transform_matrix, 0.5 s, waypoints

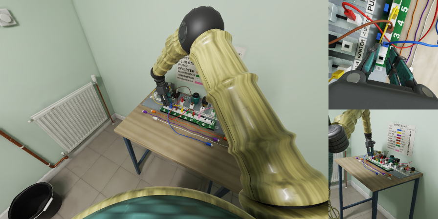R 840 0 75, -13 -30 -95, -90 43 -1, 26. Base. Camera 133 2 684, 72 2 -69, 3 -100 0
matrix: -0.410 -0.902 -0.134 0.840 -0.851 0.431 -0.298 0.000 0.327 -0.009 -0.945 0.075; gripper: 0.026
base: 0.000 0.000 0.000

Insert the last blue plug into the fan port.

matrix: -0.288 -0.951 -0.110 0.840 -0.911 0.308 -0.273 0.014 0.294 0.021 -0.956 0.157; gripper: 0.034
